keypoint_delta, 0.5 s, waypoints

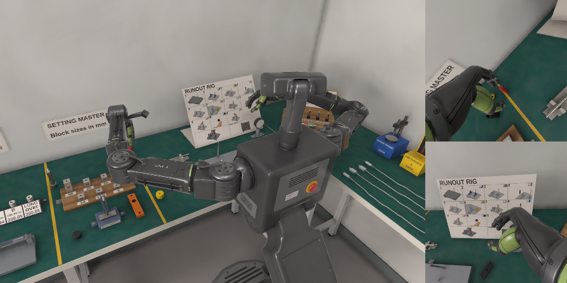R 203 679 1281, -62 77 -17, -26 1 97, 32, tips 15 23 124, 24 70 126, 6 70 125, -10 40 66, -21 39 60. L -352 765 1110, 5 100 0, 22 -1 -97, 44, tips 15 -18 124, 24 -76 125, 6 -76 125, -10 -40 66, -22 -39 59. Base. Camera 882, 1 57 82, 100 -2 0

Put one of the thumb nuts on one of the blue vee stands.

R500500500499500504501500496t500500500i499500500m500500500r500500499l499500500 L430508515503500507474501486t500500500i500500500m500500500r500500500l500500500 B500500500
